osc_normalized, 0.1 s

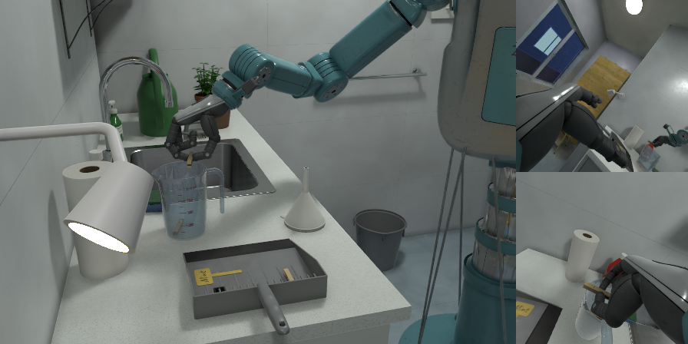R 518 -575 157, 34 8 -94, 46 -88 9, 0, tips 18 35 106, 19 54 108, 7 45 63. L 394 54 187, 8 -100 0, -96 -8 -25, 96, tips 15 12 123, 21 -106 124, 4 -106 125. Camera 1185 -70 460, -82 -44 -36, -47 88 -1

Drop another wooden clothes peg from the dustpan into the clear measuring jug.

[-0.014, -0.052, -0.042, 0.000, 0.000, 0.000, 0.99, 0.000, 0.000, 0.000, 0.000, 0.000, 0.000, 0.000, 0.000, 0.000, 0.000, 0.000, 0.000, 0.000, 0.000, 0.000, -1.00, 0.000, 0.000, 0.000, 0.000, 0.000, 0.000, 0.000, 0.000, 0.000]
